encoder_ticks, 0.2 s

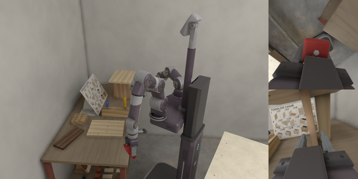R joints 31 73 40 35 -59 -72 26, 655 -329 905, 91 41 0, 41 -91 1, 46. L joints 85 15 31 120 1 14 -35, 88 470 930, 1 1 -100, 77 -64 0, 46. Torso joints 745. Base. Camera -517 1320 1908, 51 -73 -45, -82 -57 0
2397,2880,2505,2449,1377,1224,2345,46,3011,2222,2395,3413,2062,2204,1645,46,745,0,0,2048

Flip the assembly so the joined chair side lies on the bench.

2360,2932,2450,2408,1400,1263,2370,46,3012,2220,2395,3414,2063,2204,1644,36,745,0,0,2048
